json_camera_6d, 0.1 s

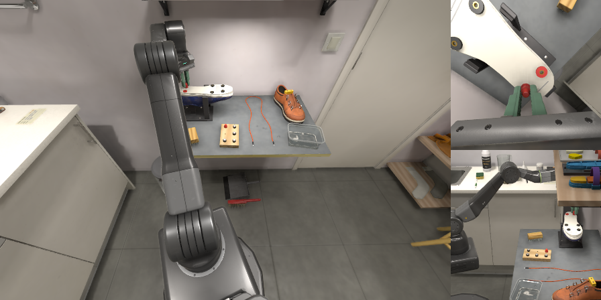R -202 -337 875, 0 66 75, -69 54 -48, 15. Camera 608, 0 -66 -75
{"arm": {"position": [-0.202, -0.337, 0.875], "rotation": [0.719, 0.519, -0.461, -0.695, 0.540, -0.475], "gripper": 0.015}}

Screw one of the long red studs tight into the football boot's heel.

{"arm": {"position": [-0.202, -0.337, 0.876], "rotation": [0.719, 0.519, -0.462, -0.695, 0.539, -0.476], "gripper": 0.025}}
